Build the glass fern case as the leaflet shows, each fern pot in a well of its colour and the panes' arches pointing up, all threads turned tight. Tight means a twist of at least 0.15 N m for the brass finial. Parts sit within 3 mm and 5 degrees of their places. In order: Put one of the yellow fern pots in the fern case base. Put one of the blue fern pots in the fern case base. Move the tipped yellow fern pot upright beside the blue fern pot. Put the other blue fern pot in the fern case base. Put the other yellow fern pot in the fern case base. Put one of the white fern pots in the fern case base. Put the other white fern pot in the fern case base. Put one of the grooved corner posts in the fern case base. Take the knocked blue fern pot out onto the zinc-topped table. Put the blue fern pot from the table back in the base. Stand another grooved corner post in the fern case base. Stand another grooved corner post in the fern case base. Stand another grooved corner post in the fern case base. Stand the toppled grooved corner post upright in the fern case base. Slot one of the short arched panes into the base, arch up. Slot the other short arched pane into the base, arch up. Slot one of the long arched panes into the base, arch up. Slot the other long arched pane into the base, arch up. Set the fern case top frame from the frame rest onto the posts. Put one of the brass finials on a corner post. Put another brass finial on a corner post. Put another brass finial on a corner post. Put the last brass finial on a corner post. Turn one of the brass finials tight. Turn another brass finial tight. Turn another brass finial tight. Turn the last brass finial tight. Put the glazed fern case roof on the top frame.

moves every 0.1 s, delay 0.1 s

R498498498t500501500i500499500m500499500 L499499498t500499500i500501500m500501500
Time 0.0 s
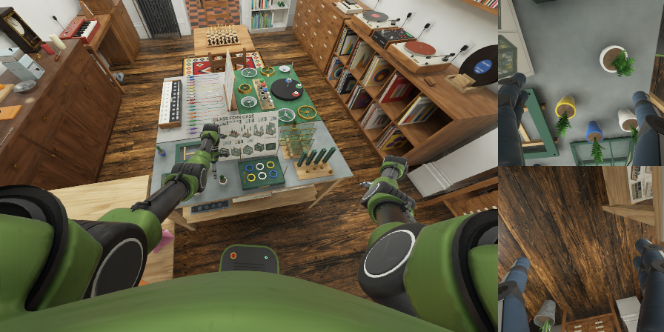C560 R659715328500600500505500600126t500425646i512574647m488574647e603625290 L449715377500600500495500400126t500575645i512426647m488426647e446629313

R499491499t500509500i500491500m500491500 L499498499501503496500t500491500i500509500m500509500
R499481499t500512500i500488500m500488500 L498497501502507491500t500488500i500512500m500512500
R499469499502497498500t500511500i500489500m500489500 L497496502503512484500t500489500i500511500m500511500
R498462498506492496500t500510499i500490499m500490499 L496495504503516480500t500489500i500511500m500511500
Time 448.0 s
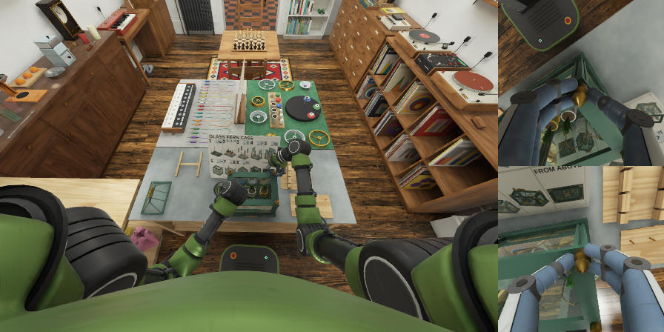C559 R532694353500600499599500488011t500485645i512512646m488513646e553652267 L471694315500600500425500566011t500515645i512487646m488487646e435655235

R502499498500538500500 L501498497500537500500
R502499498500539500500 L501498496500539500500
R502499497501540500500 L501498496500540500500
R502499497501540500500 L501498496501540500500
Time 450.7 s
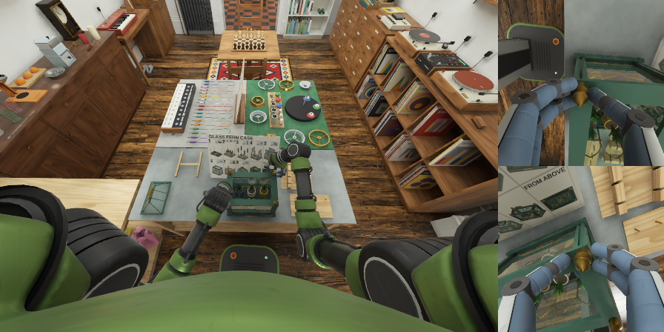C560 R531693354500600500595500468026t500478645i512521647m488521647e552653263 L471694315500600500504500600011t500516645i512487646m488489645e429651221

hold
Rt500505500i500494500m500495500
R501500498
Ri500494500m500495500
Rt500505500i500494500m500495500
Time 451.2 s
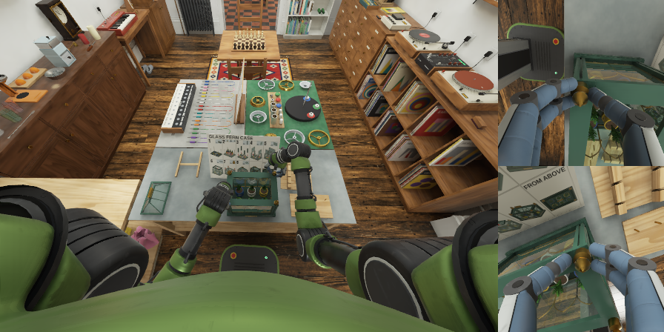C560 R531693354500600500595500468020t500481645i512517647m488518647e552653263 L471694315500600500504500600011t500516645i512487646m488489645e429651221

R501500497t500499500i500494500m500495500
Rt500501500i500499500m500499500
R501501497t500509496i500494497m500494497
R501501498t500518492i500490495m500489495
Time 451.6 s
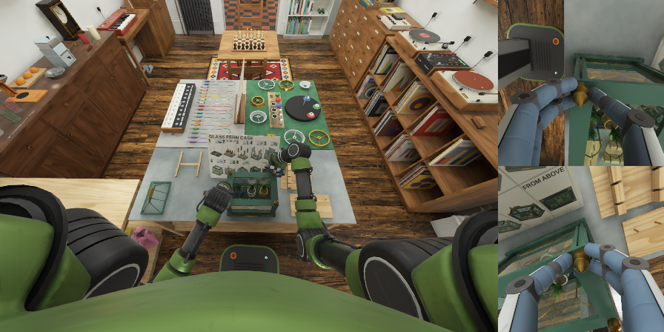C560 R531694354500600500595500468016t500481646i512513647m488515647e552653263 L471694315500600500504500600011t500516645i512487646m488489645e429651221

Rt500519492i500489495
Rt500519491i500489495m500489495
Rt500521491i500487495m500487495
Rt500522490i500487494m500486494
R502499497500504500500
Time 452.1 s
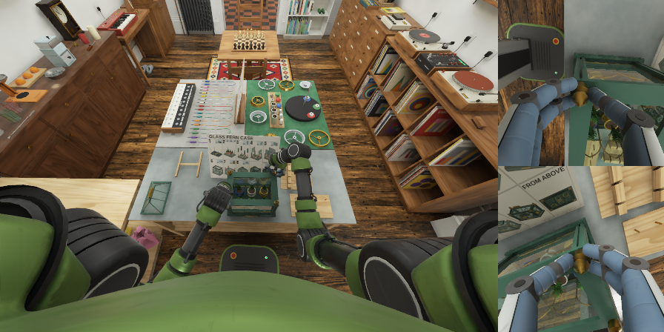C560 R531694354500600500595500468012t500483644i512511646m488513646e552653262 L471694315500600500504500600011t500516645i512487646m488489645e429651221

R502499497500509500500 Lm500511495
R501499497500516499500
R501499497500523499500
R501499497500527500500
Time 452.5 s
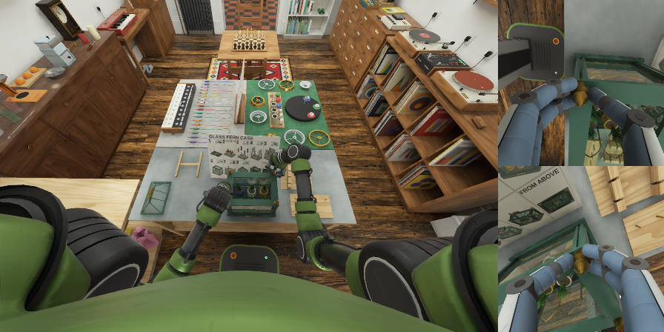C560 R532694353500600500591500458012t500483644i512510645m488513646e552654261 L471694314500600500504500600011t500516645i512487646m488489645e429651221

R501499496500530500500
R500498496501526500500t500521491i500490496m500485494
hold
Ri500493497m500483493
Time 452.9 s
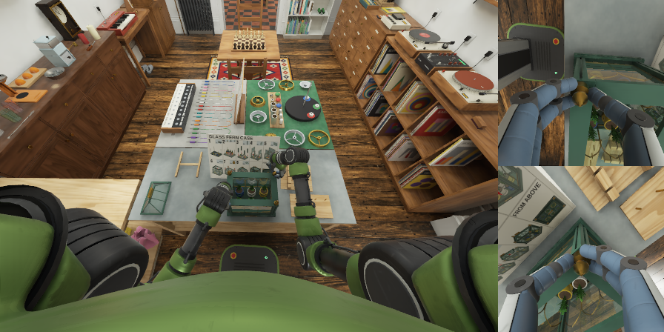C560 R532694353500600500574500433010t500484644i512507645m488515646e552654257 L471694314500600500504500600011t500516645i512487646m488489645e429651221

R499498496500503500500
hold
hold
Rt500516493i500495498m500487495 L499498497t500483492i500510496m500509496
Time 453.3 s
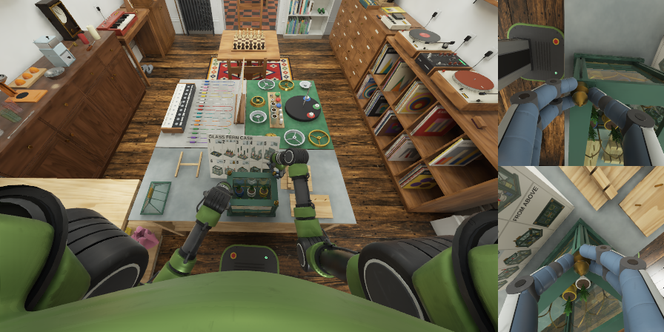C560 R532694353500600500571500430010t500484644i512507645m488515646e552655256 L471694314500600500504500600011t500516645i512487646m488489645e429651221

Rt500505498i500498499m500495498 Lt500494498i500504499m500503499
R498498497t500499500i500501500m500501500 L499498498t500501500i500499500m500499500
Rt500498500i500502500m500502500 Lt500502500i500498500m500498500
R497498498t500498500i500504500m500503500 L499498499t500503500i500497500m500496500
R497496499t500497500i500504500m500504500 L499496500t500503500i500496500m500496500
R498490500t500494500i500512500m500505500 L499490500t500505499i500493500m500491500
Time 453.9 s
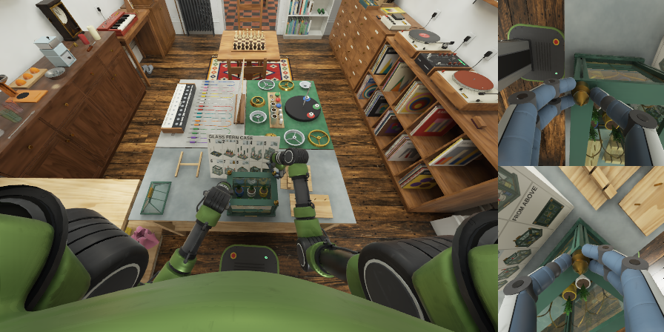C559 R531694354500600500571500430017t500480645i512511645m488517646e552655257 L470694315500600500505500600017t500520646i512485646m488486646e429651222

R499482501t500494500i500513500m500505500 L499481501t500505500m500491501
R500471504t500498500i500513500 L495470501500498500500t500503500i500495501m500494501
R502464511501501500500i500505501 L487462503500495500500
R505467528502502500500i500500501 L469467506500487500500
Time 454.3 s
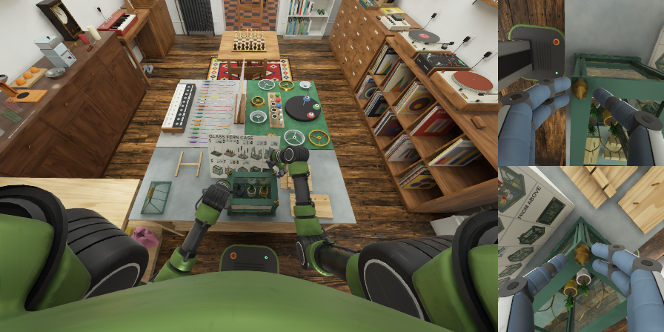C559 R531689355500600500571500430031t500475645i512523646m488522646e552654259 L470689315500600500505500600029t500525645i512478646m488478646e430652223

R507476545503503500500 L451477509500480500500
R509489555503503501500 L437490511500475500500
R509500555503503501500 L432499513500473501500
R507509542503503500500m500500501 L430505513500472501500
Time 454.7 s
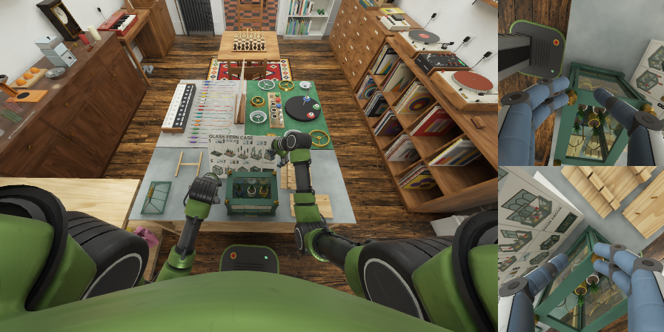C559 R533681367500600502569502428030t500476645i512524647m488523646e551651271 L457680318501600500486500599030t500525645i512477647m488477647e435652223

R505514528 L430509513500472501500
R503512513502501500500 L430511512500472501500
L431512511500472501500
L431514512500472501500
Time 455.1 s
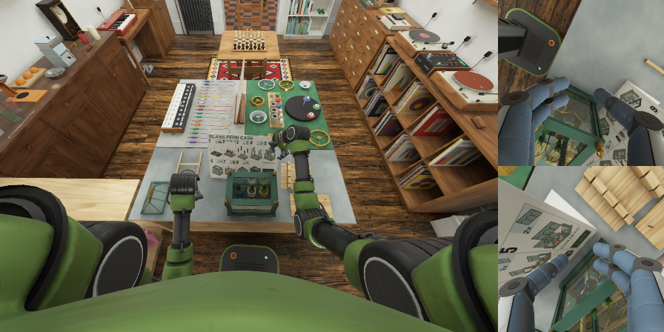C559 R535684378500600504567503426030t500476645i512523647m488523647e551648279 L437682322501600500459501591030t500525645i512477647m488477647e444653224

L431515513500472501500
L431516513500472502500
L431516513500472502500
L432517513500472502500
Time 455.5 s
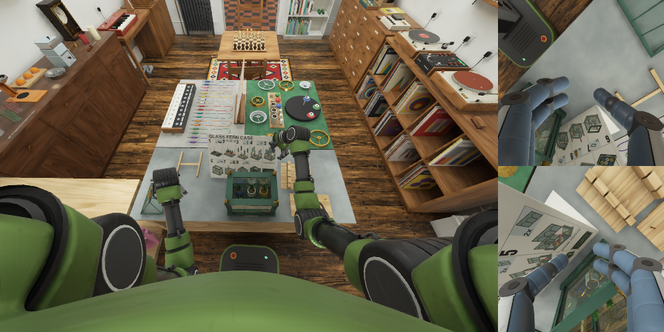C559 R535685379499600505567504426030t500476645i512523647m488523647e551648279 L411687327501600500430501571030t500525645i512477647m488477647e447655235

L432518513500473501500
L432519513500473501500
L432519512500473501500
L433520513500473502500
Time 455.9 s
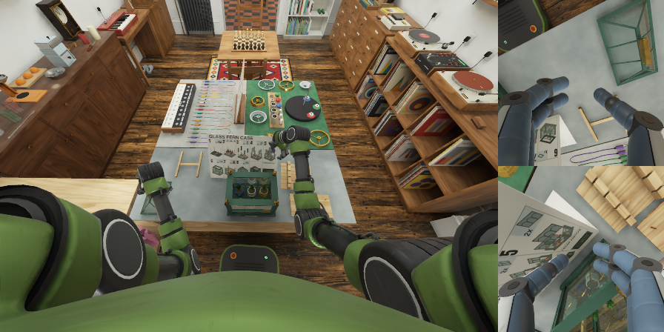C559 R535685379499600505567504426030t500476645i512523647m488523647e552648279 L389693332501600500411501546030t500525645i512477647m488477647e442656248

L434521513500473502500
L438523512500475502500
L444525510500477501500
L460526507500484501500
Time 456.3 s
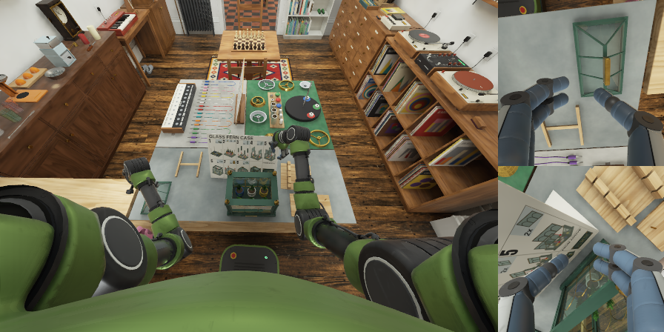C559 R535685379499600505567504426030t500476645i512523647m488523647e552648278 L367700336501600499401501517030t500525645i512477647m488477647e433654262

L477525504501490501500
L492518501
hold
L501502499500500501500
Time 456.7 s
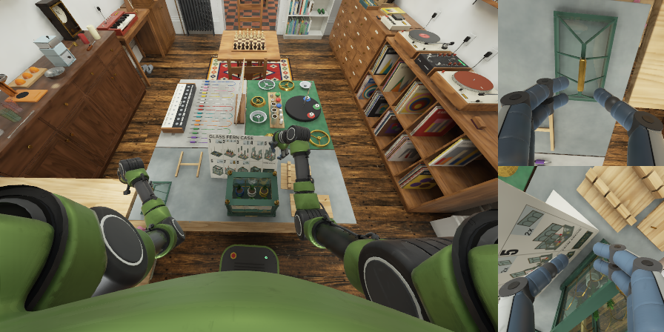C559 R535685379500600505567504426030t500476645i512523647m488523647e552648278 L356709338501600500400501502030t500525645i512477647m488477647e427652269

hold
hold
hold
hold
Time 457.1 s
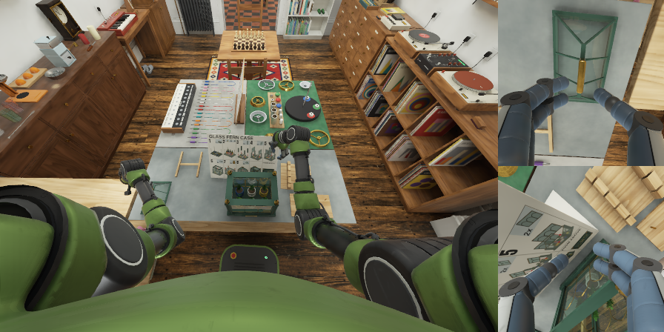C559 R535685379499600505567504426030t500476645i512523647m488523647e552648278 L356710338500600500400500502030t500525645i512477647m488477647e426652269

hold
L501498499
hold
L501498499
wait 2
L501507498
L501516498
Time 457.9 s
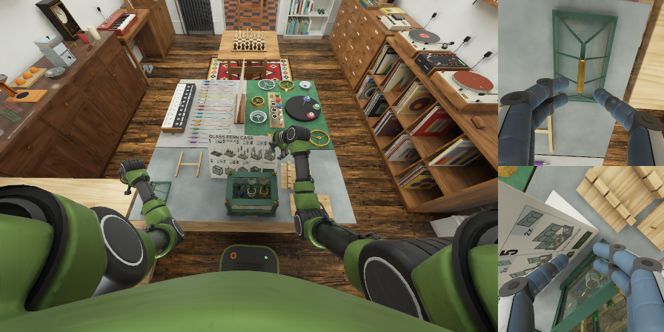C559 R535685379500600505567504426030t500476645i512523647m488523647e552648278 L356709338500600500400500502030t500525645i512477647m488477647e427652269

L501527498
L500531498
L500529498
L500523498
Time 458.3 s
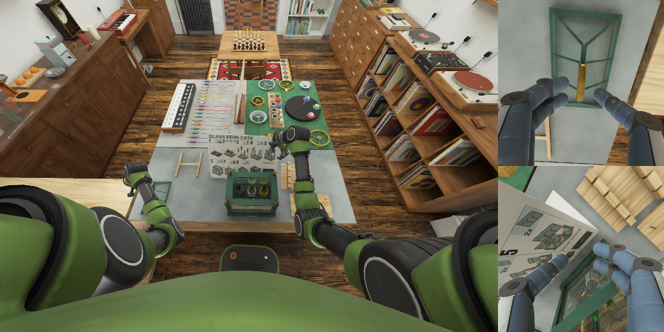C559 R535685379500600505567504426030t500476645i512523647m488523647e552648278 L356717338500600499400500502030t500525645i512477647m488477647e426652269

L501514499
L501506499
hold
hold
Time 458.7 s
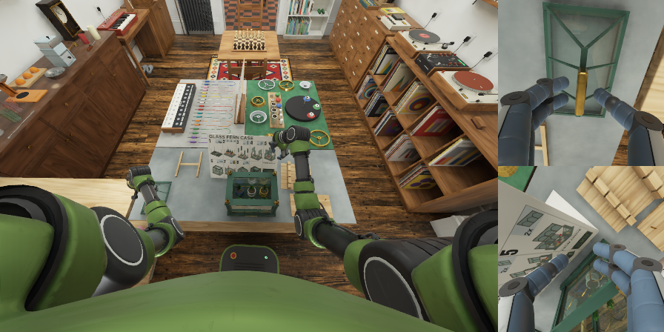C559 R535685379500600505567504426030t500476645i512523647m488523647e552648278 L356723337500600499400500502030t500525645i512477647m488477647e426651270

Lt500496500i500505500m500505500
Li500506500
Lt500495500m500505500
Lt500495500i500506500m500506500
Lt500495500i500506500m500505500
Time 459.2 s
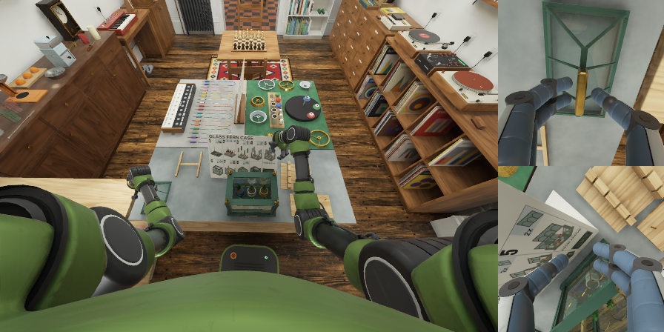C559 R535685379500600505567504426030t500476645i512523647m488523647e552648278 L356723337500600500400500502022t500521645i512482647m488482647e426651270

Lt500495500i500506500m500506500
Lt500495500i500506500m500506500
Lt500495500i500501499m500506499
Lt500495500m500501499
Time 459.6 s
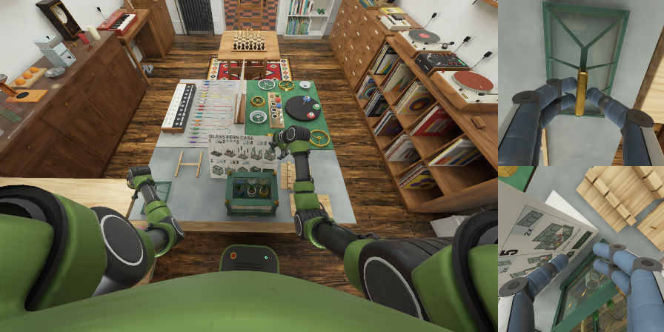C559 R535685379500600505567504426030t500476645i512523647m488523647e552648278 L356723337500600500400500502011t500515645i512487647m488487647e426651270

Lt500493497i500507497m500506497
Lt500486493i500514495m500512495
Lt500481489i500519492m500518492
hold
Li500517493
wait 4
L500497499
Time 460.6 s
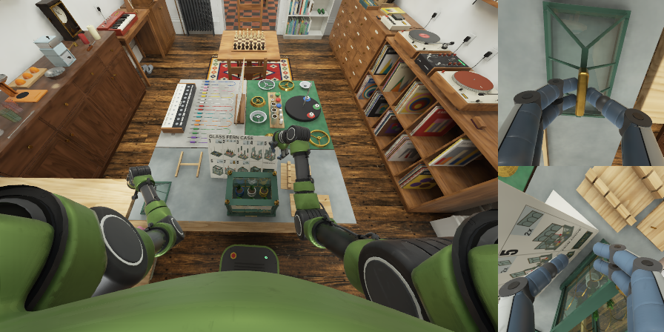C559 R535685379500600505567504426030t500476645i512523647m488523647e552648278 L356723337500600500400500502006t500513644i512489646m488489646e426651270

hold
hold
hold
L503490499
L507481499500501500500
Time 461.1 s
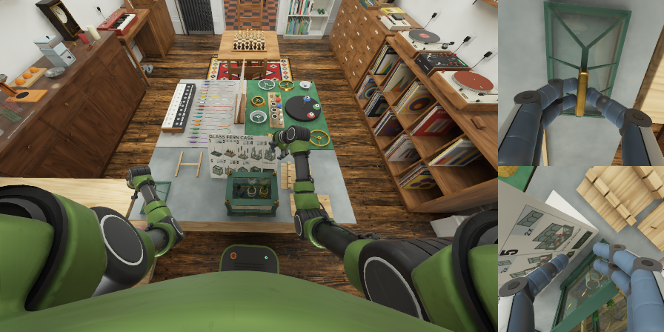C559 R535685379500600505567504426030t500476645i512523647m488523647e552648278 L356723337500600499400500502006t500513644i512489646m488489646e426651270

L518471499500505500500
L532465498500509500500
L545459497500514500500
L554456497500516500500
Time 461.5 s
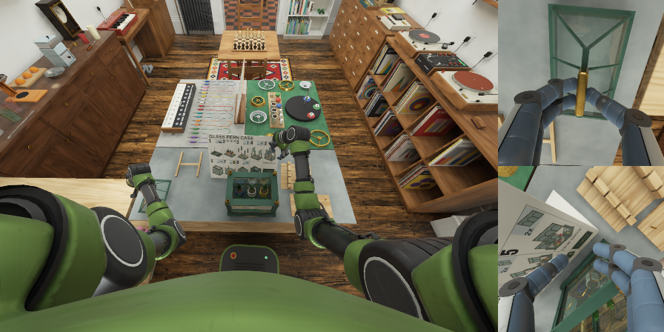C559 R535685379500600505567504426030t500476645i512523647m488523647e552648278 L361716337500600499400500506006t500512644i512489647m488489646e429653266

L558455497500518500500
L560457497500519499500
L561458498500519499500
L561459498500519499500
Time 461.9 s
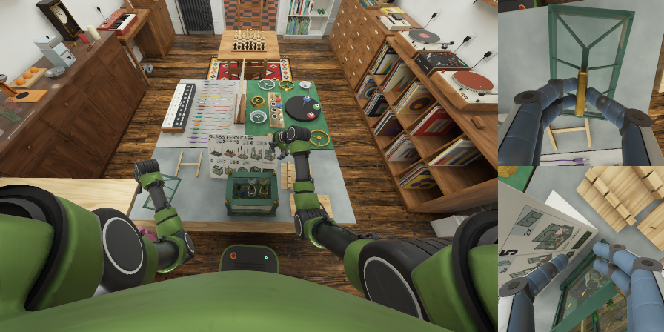C559 R535685379500600505567504426030t500476645i512523647m488523647e552648278 L378702337499600500403499525006t500512644i512489647m488489646e438655257

L562460498500519499500
L562460497500519499500
L563461497500520499500
L563461497500520499500
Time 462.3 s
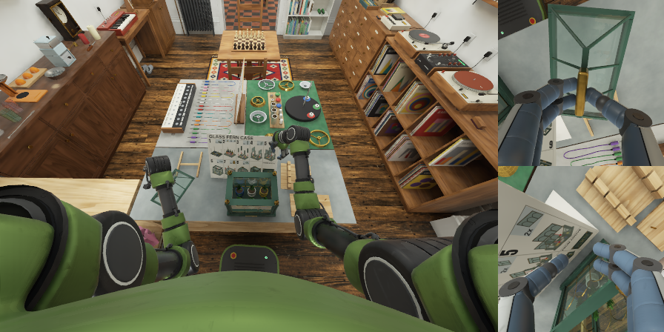C559 R535685379500600505567504426030t500476645i512523647m488523647e552648278 L398689337499600500411499545006t500512644i512489647m488489646e442656250

L563462497500520499500
L563463497500519499500
L564463498500520499500
L564464498500520499500
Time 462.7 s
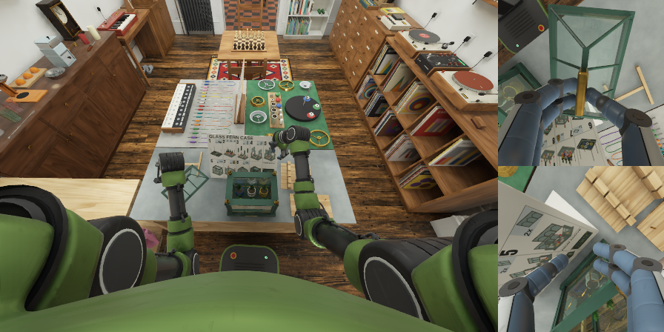C559 R535685379500600505567504426030t500476645i512523647m488523647e552648278 L419677336499600500423500564006t500512644i512489647m488489646e443656246

L565464498500520500500
L565466498500520500500
L566467498499520499500
L567468497499521499500
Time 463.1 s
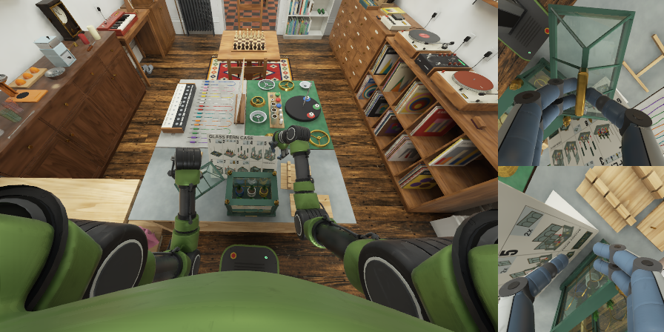C559 R535685379500600505567504426030t500476645i512523647m488523647e552648278 L440665336499600500440499580006t500512644i512489647m488489646e443656249

L568469498499521499500
L568471498500521499500
L569475498500521499500
L570479497500522499500
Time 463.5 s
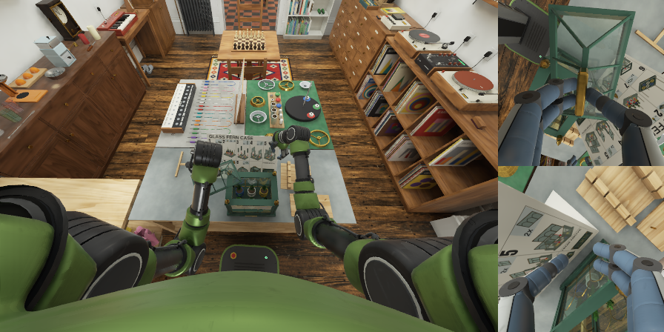C559 R535685379500600505567504426030t500476645i512523647m488523647e552648278 L462655335499600500461500592006t500512644i512489647m488489646e447655257

L572486497500522499500
L571494497500522499500
L566511498500520499500
L557528498500518499500
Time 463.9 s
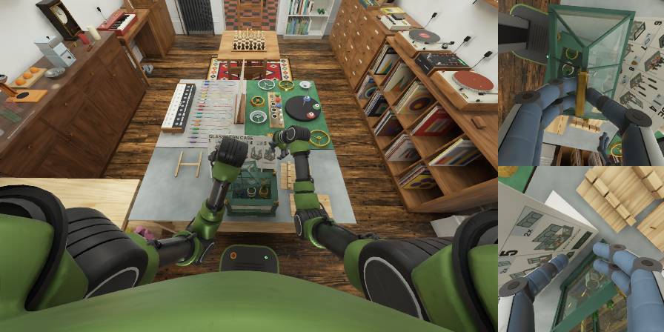C559 R535685379499600505567504426030t500476645i512523647m488523647e551648278 L485650334499600500485500599006t500512644i512489647m488489646e454654264

L540543498499512499500
L523550498500507499500
L509545498500503499500
L502535499
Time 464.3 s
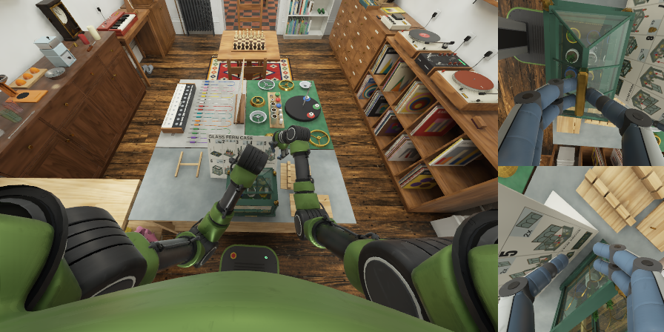C559 R535685379499600505567504426030t500476645i512523647m488523647e551648278 L500662334499600500501500600006t500512644i512489647m488489646e454654261

L500521499
hold
hold
Lt500483492i500518492
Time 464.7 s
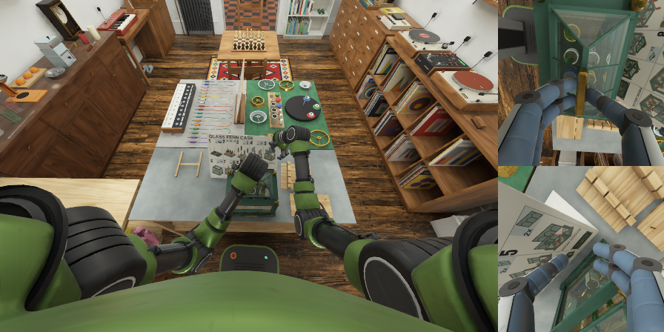C559 R535685379499600505567504426030t500476645i512523647m488523647e551648278 L501671334500600500502500600006t500512644i512489647m488489646e452655257

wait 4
L499499499
hold
hold
L499502498499500500500
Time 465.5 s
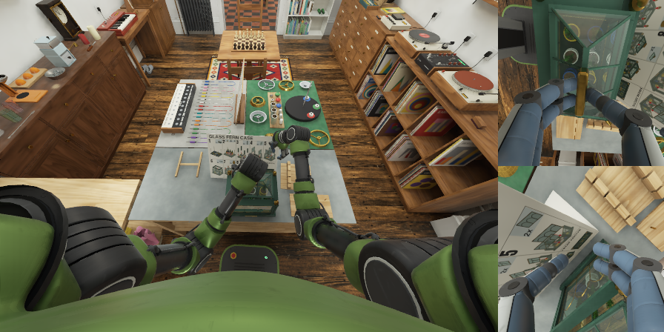C559 R535685379499600505567504426030t500476645i512523647m488523647e551648278 L501672334500600500502500600006t500512644i512489647m488489646e451655257

L499506497497500500500
L499508497
L499506497
L499504498
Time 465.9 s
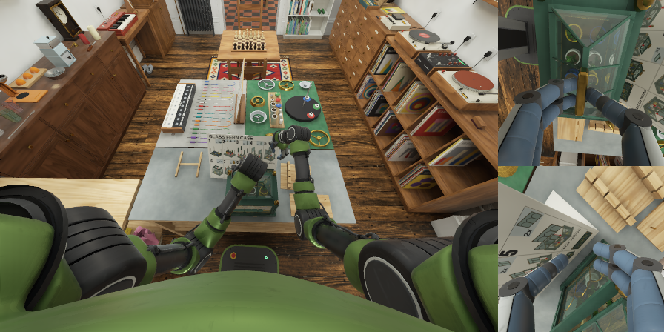C559 R535685379499600505567504426030t500476645i512523647m488523647e551648278 L501674334500600497502503600006t500512644i512489647m488489646e451655257

L499502498
L498501497
L497500496
L496499496
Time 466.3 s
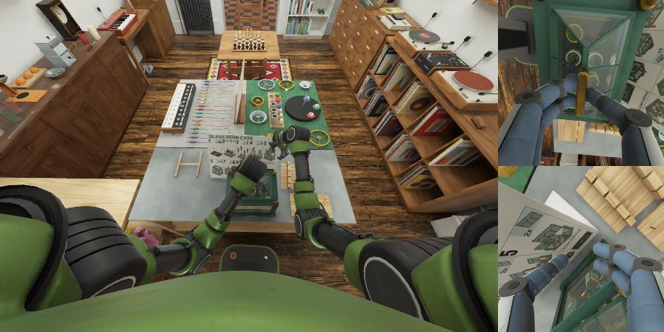C559 R535685379499600505567504426030t500476645i512523647m488523647e551648278 L501675333500600497502503600006t500512644i512489647m488489646e451655256

L496499496
L497499497499500501500
L499500498
L500501500498500502500
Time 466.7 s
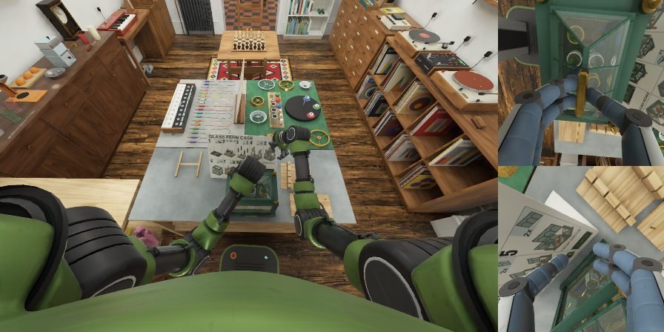C559 R535685379499600505567504426030t500476645i512523647m488523647e551648278 L500675332500600497502503600006t500512644i512489647m488489646e450655255

L500503501497500502500
L500503501497500502500
L500503501497500502500
L501503501
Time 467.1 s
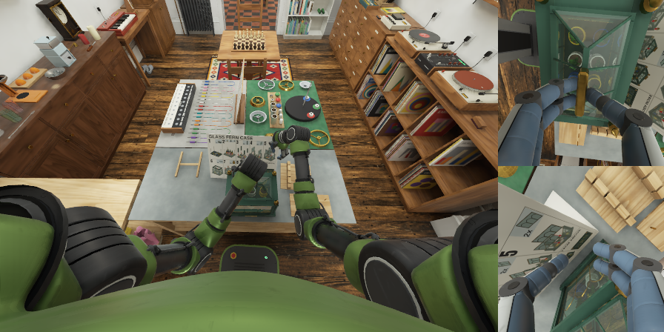C559 R535685379499600505567504426030t500476645i512523647m488523647e551648278 L500676333498600494502506600006t500512644i512489647m488489646e451655257

hold
L500501500
hold
L500500499
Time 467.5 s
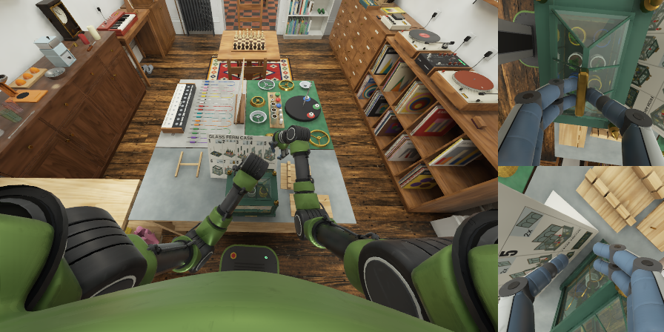C559 R535685379499600505567504426030t500476645i512523647m488523647e551648278 L501677334497600492502508600006t500513644i512489647m488489646e452655258

hold
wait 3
R500492493499498499500 L500501499t500491497i500509497m500509497
R502483486498496498500 L500500499t500501500i500501500m500501500
R503471477496494496500 Lt500502500i500499500m500499500
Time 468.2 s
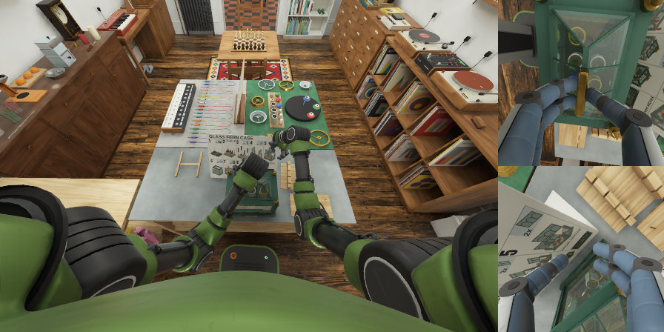C559 R535685379499600505567504426030t500476645i512523647m488523647e551648278 L501677334497600492502508600006t500513644i512489647m488489646e452655259

R505463470495492495500 L500501499t500503500i500497500m500497500
R505458467494491495500 Lt500503500i500496500m500496500
R506458466494491495500 L499499499t500508500i500490499m500490499
R505464470494492496500 L499491499t500508501i500490500m500491500
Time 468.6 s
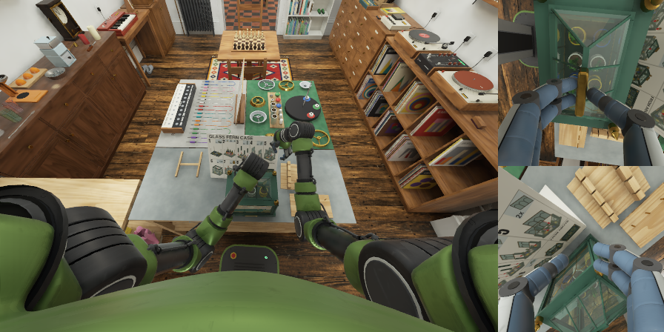C559 R537674370504600501573498432030t500476645i512523647m488523647e551649277 L501678334497600492502508600012t500516644i512486647m488486647e452655259

R504472476495493496500 L498483499500499500500t500506501
R502483485 L491475500500497500500
L480473501500493500500i500499500
L462478502499488499500m500499500
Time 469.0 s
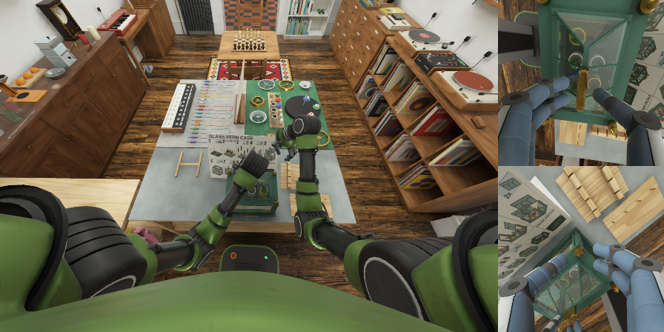C559 R538664362508600497578491438030t500476645i512523647m488523647e551649278 L501674334497600492501508600028t500523645i512478647m488478647e453654260

L447487504498483499500
L436496504498480499500
L432501504498479500500
L431504504498479500500
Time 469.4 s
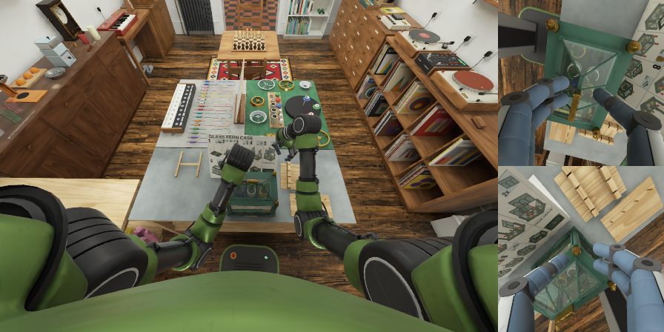C559 R538663361509599496579490439030t500476645i512523647m488523647e551649278 L488668335499600491487509599029t500524646i512477647m488477647e450655259

L432505505498479501500
R500499499 L436506505498479501500
L441506504498481501500
L452505503499485501500
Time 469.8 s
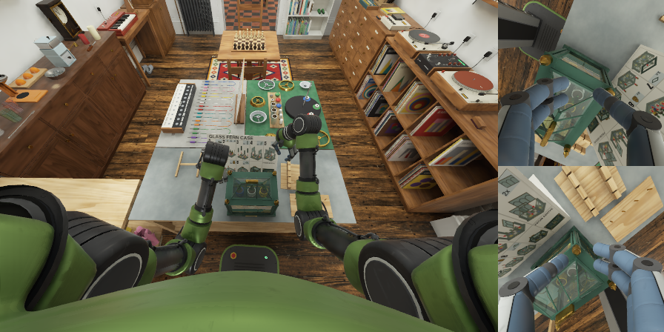C559 R538663362509599495579490439030t500476645i512523647m488523647e551649278 L463669337503599488461512591029t500524646i512477647m488477647e446655256

L463504502499489501500
L478502501500493501500
hold
hold
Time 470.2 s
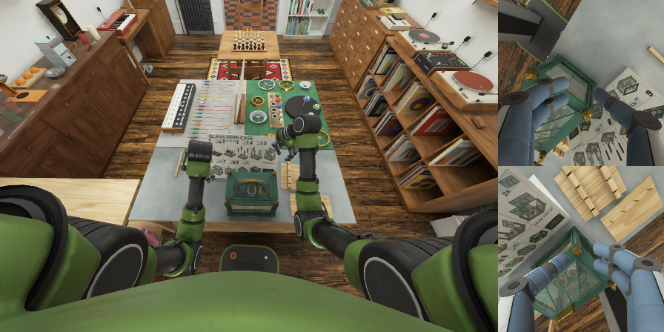C559 R538663361509599495579490439030t500476645i512523647m488523647e551649278 L449671338504599487448513584029t500524646i512477647m488477647e444655256

hold
hold
hold
hold
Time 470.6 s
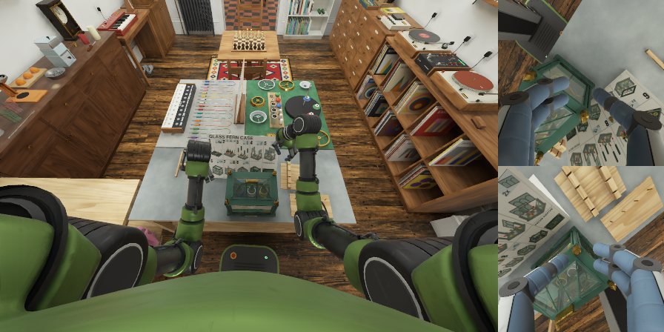C559 R538663361509599495579490439030t500476645i512523647m488523647e551649278 L448671338504599487447513584029t500524646i512477647m488477647e444656256

hold
hold
hold
hold
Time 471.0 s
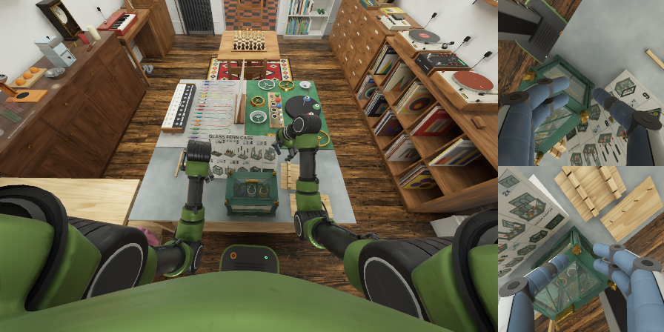C559 R538663361509599495579490439030t500476645i512523647m488523647e551649278 L449671338504599487447513584029t500524646i512477647m488477647e444655256

hold
hold
